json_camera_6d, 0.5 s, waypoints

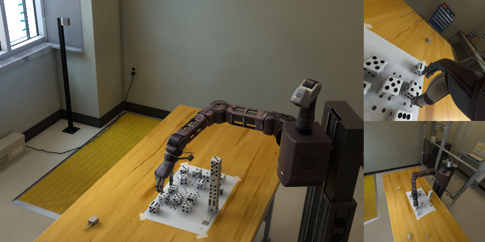R -70 284 1990, -1 88 47, -61 37 -71, 56, tips 13 5 105, 20 74 106, 5 74 105, -9 34 56, -18 33 50. Base. Camera 1261, 2 -88 -47
{"arm": {"position": [-0.070, 0.284, 1.990], "rotation": [0.796, 0.293, -0.530, -0.605, 0.365, -0.707], "gripper": 0.056, "thumb": [0.013, 0.005, 0.105], "index": [0.020, 0.074, 0.106], "middle": [0.005, 0.074, 0.105], "ring": [-0.009, 0.034, 0.056], "little": [-0.018, 0.033, 0.050]}, "base": [0.000, 0.000, 0.000]}

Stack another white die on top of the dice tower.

{"arm": {"position": [-0.076, 0.297, 2.000], "rotation": [0.788, 0.306, -0.534, -0.615, 0.357, -0.703], "gripper": 0.056, "thumb": [0.013, 0.005, 0.105], "index": [0.020, 0.073, 0.105], "middle": [0.005, 0.074, 0.105], "ring": [-0.009, 0.034, 0.055], "little": [-0.018, 0.033, 0.050]}, "base": [0.000, 0.000, 0.000]}
